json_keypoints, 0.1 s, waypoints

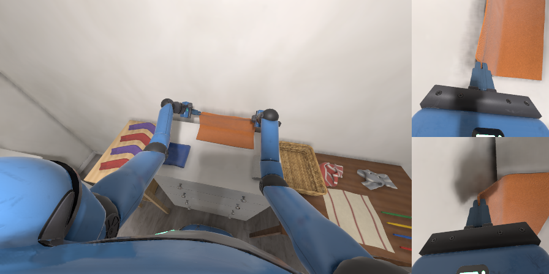R 779 -169 533, 64 7 -76, -76 0 -65, 3. L 779 204 530, 50 -64 -58, -77 -1 -64, 2. Base. Head 11 52. Camera 105 15 1154, 61 12 -78, 20 -98 0
{"right": {"points": [701.5, -177.5, 624.9, 787.4, -168.8, 540.9, 769.9, -168.9, 526.1]}, "left": {"points": [719.0, 281.0, 600.6, 770.1, 204.0, 523.2, 787.3, 204.1, 537.7]}, "base": [0.0, 0.0, 0.000], "head": [0.200, 0.900]}

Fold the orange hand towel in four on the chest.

{"right": {"points": [685.2, -180.1, 614.1, 770.7, -171.7, 529.7, 755.5, -171.7, 516.7]}, "left": {"points": [705.7, 280.7, 591.1, 757.9, 203.8, 514.5, 773.1, 203.8, 527.5]}, "base": [-0.2, 0.0, 0.000], "head": [0.208, 0.901]}
